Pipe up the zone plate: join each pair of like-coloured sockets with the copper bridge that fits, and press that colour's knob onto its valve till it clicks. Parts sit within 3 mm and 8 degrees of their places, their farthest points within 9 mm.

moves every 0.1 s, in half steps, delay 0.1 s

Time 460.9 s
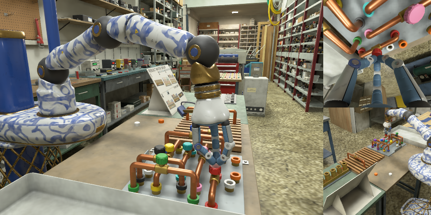C514 R530564374514598489597489522001t500492647i506504648m491505647e458485430

Rm505497500
R502504501t500505498i493496496m505497497
R502506501t500505497m505497496
R500510500m505497497
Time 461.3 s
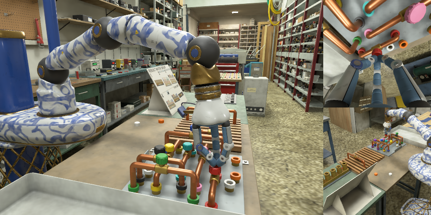C514 R530564374514598489597489522000t500493648i506504648m493504648e458486430

R501516498t500513493i484490489m515491491
R502526497t500523485i472483476m528484478
R502532497t500531477i463477462m536479464
hold
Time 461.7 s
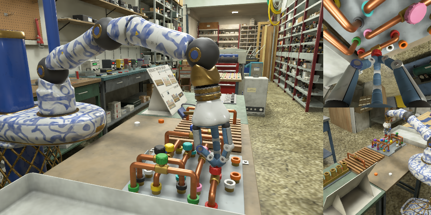C514 R530565374515598489597488522000t500495646i504505647m494504647e458487430

Ri465477463
hold
hold
R498522499
R497512501t500528479i466477464m535480465
